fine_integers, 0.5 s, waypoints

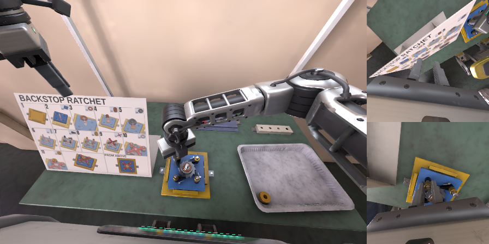R 311 38 67, 0 -1 -100, 52 -86 0, 17. L 345 304 331, 0 0 -100, -73 -68 0, 30. Base. Head 4 50. Camera 117 5 499, 64 4 -77, 7 -100 0
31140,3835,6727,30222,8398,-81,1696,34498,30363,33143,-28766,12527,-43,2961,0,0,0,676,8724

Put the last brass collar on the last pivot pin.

31127,3832,5770,30230,8396,-70,0,34512,30345,33150,-28765,12527,-43,2961,2,4,1,648,8722
